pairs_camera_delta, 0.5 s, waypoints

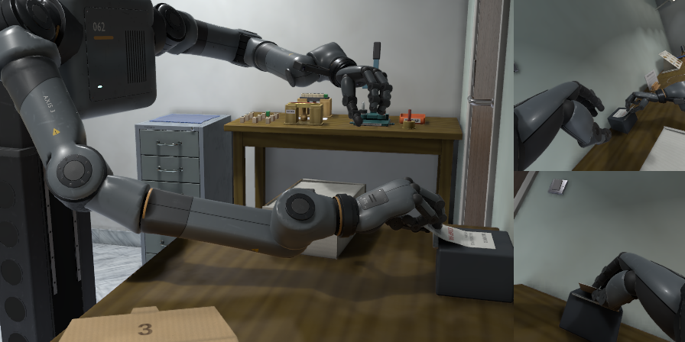R 270 81 953, 76 48 43, 63 -70 -34, 0, tips 17 39 123, 24 54 124, 6 55 124, -13 41 59. L 217 -116 1186, 9 90 -42, -53 40 75, 36, tips 17 -21 124, 26 -73 124, 6 -73 125, -13 -40 67. Base. Camera 1192, -1 -97 -22

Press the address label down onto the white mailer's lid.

R: position x=-2 y=-53 z=-5 rotation rx=+0.0 ry=+0.2 rz=-0.7 thumb thumb_x=+0 thumb_y=+1 thumb_z=+0 index index_x=+0 index_y=-1 index_z=-1 middle middle_x=+0 middle_y=+0 middle_z=+1 ring ring_x=+0 ring_y=+0 ring_z=+0 | L: position x=-22 y=+56 z=+14 rotation rx=+3.5 ry=+15.3 rz=-6.6 grip=-15 thumb thumb_x=+0 thumb_y=-9 thumb_z=-1 index index_x=+0 index_y=+6 index_z=+0 middle middle_x=+0 middle_y=+6 middle_z=-1 ring ring_x=+0 ring_y=+0 ring_z=-1 | base forward=+0 left=+0 turn_left=+0.0
